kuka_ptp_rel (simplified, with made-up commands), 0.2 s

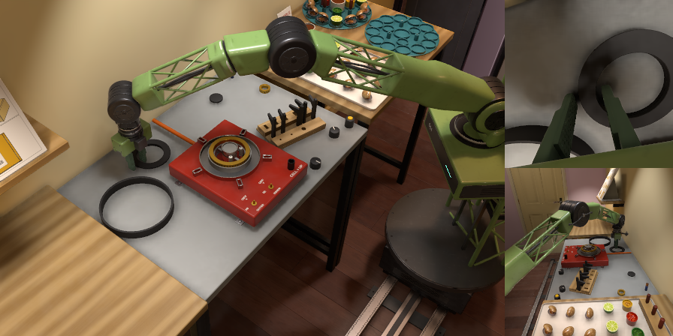R joints -6 63 49 0 68 47, 1134 112 822, 0 0 -100, -65 -76 0, 35. Torso joints 545. Base. Camera 847 1260 1998, -3 -69 -72, -100 5 0

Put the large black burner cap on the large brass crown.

GRIP(12.5)
